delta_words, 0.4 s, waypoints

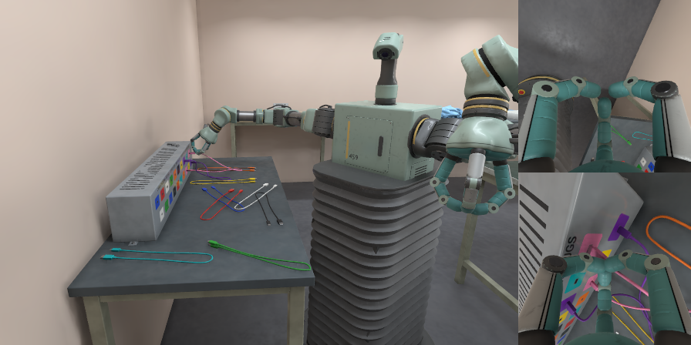R -321 379 1557, -64 77 1, 77 64 -6, 0, tips 0 -6 132, 8 3 131, -5 3 133. L 324 217 467, -21 93 -31, -50 -38 -78, 12, tips 0 14 132, 12 -7 132, -12 -7 133. Base. Camera 487, 0 30 95, 100 2 0

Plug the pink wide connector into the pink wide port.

R left 14 up 2 near 2 tipaway 0 open 18t500518484i476488478m525485472 L right 0 open 1t500500500i500500500m500500501
